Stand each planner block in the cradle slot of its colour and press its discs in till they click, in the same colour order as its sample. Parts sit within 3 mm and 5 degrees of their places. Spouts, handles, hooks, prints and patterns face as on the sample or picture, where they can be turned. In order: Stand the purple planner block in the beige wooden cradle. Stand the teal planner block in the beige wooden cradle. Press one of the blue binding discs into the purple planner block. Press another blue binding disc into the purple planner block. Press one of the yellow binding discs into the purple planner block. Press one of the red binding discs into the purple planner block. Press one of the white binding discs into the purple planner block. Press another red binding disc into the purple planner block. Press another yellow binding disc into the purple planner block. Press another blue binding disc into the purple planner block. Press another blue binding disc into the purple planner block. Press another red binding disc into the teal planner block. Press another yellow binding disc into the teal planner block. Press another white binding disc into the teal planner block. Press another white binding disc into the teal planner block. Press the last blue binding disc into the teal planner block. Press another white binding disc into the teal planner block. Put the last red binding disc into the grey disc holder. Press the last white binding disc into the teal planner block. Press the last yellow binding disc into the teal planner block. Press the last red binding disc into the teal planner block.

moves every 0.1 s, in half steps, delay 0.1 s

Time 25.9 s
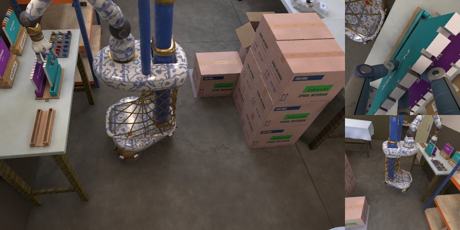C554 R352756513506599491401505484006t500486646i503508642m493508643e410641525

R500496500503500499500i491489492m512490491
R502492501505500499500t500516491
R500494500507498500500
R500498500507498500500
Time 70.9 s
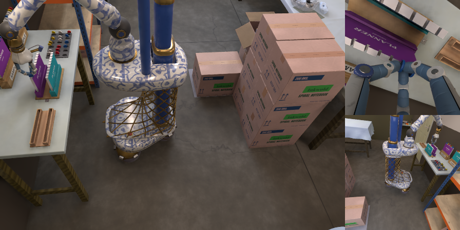C554 R336754492500600500508500400005t500487644i507505644m492506644e397648524

Rt500491503i510505503
Rt500491503i509505503
R502500501500498500500t500495502i504503502
R502498501500494500500t500504499i493497497m508495496
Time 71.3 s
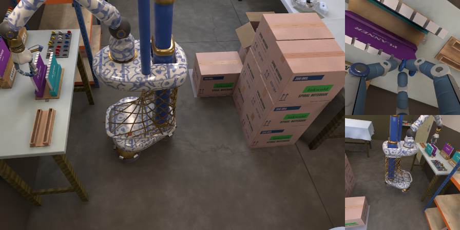C554 R336753492500600500508500400018t500481645i514507645m486508646e397648524

R502496501500494500500t500514494i482490490m517490489
R502492501500494500500t500522489i473485482m525485482
Rt500515492i481489487m518489487
Rt500508497i490494494m511494494
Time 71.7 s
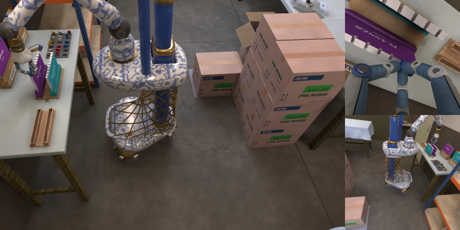C554 R336753492500600500512500401001t500487643i506503641m494503641e398647525

Rt500502500i497499499m503499499
Rt500506497i492495495m509495495
Rt500514492i483490487m517490487
R500502500t500516491i481489485m519489485
R500508500t500517491i480489485m520489485
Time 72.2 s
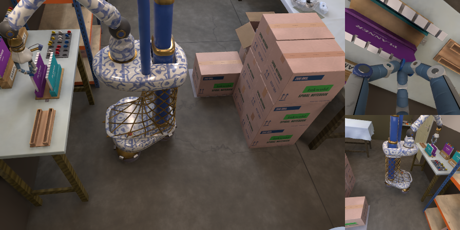C554 R336753492500600500512500401001t500488643i506503642m494503642e398647525

R499514502
R501516503t500517490i479487483m522487483
R501518503t500519488i476485479m525485479
R501520503t500521486i474484476m527484476
